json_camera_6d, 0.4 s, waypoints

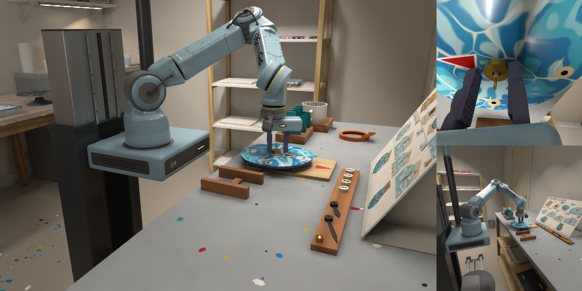R 150 6 1011, 1 95 31, -100 0 6, 33. Base. Camera 364, -1 -95 -30
{"arm": {"position": [0.150, 0.006, 1.011], "rotation": [-0.058, 0.310, -0.949, -0.998, -0.004, 0.060], "gripper": 0.033}, "base": [0.000, 0.000, 0.000]}

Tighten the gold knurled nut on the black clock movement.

{"arm": {"position": [0.149, 0.008, 1.002], "rotation": [0.472, 0.268, -0.840, -0.882, 0.155, -0.446], "gripper": 0.032}, "base": [0.000, 0.000, 0.000]}
